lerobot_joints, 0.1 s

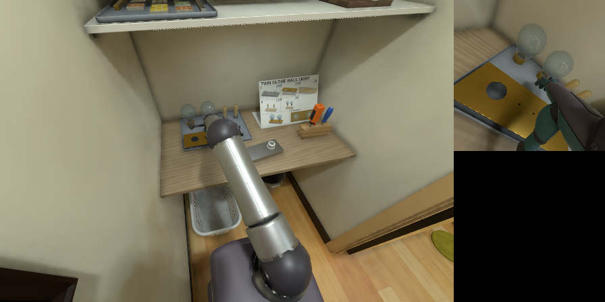R joints -17 68 -15 55 18 20 -3, 789 139 889, 3 0 -100, 100 8 3, 96, tips 15 -35 108, 21 128 109, 4 129 110, -13 129 106, -30 124 85. Torso joints 730. Base. Camera 21 143 1613, 65 -10 -75, -15 -99 0
{"j1.pos": -17.3, "j2.pos": 68.3, "j3.pos": -14.7, "j4.pos": 54.6, "j5.pos": 18.1, "j6.pos": 20.2, "j7.pos": -2.8, "grip.pos": 100, "thumb_x.pos": 14.8, "thumb_y.pos": -35.0, "thumb_z.pos": 107.9, "index_x.pos": 21.0, "index_y.pos": 128.0, "index_z.pos": 108.8, "middle_x.pos": 3.8, "middle_y.pos": 128.6, "middle_z.pos": 109.6, "ring_x.pos": -12.6, "ring_y.pos": 129.1, "ring_z.pos": 106.4, "little_x.pos": -30.3, "little_y.pos": 123.7, "little_z.pos": 85.2, "t1.pos": 730.4, "forward.pos": 0.0, "left.pos": 0.0, "turn_left.pos": 0.0}

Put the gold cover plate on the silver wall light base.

{"j1.pos": -16.9, "j2.pos": 70.7, "j3.pos": -14.1, "j4.pos": 54.0, "j5.pos": 18.2, "j6.pos": 18.2, "j7.pos": -2.9, "grip.pos": 100, "thumb_x.pos": 14.9, "thumb_y.pos": -35.1, "thumb_z.pos": 107.9, "index_x.pos": 21.0, "index_y.pos": 128.0, "index_z.pos": 108.8, "middle_x.pos": 3.8, "middle_y.pos": 128.6, "middle_z.pos": 109.5, "ring_x.pos": -12.6, "ring_y.pos": 128.4, "ring_z.pos": 105.9, "little_x.pos": -30.1, "little_y.pos": 123.7, "little_z.pos": 84.7, "t1.pos": 730.4, "forward.pos": 0.0, "left.pos": 0.0, "turn_left.pos": 0.0}
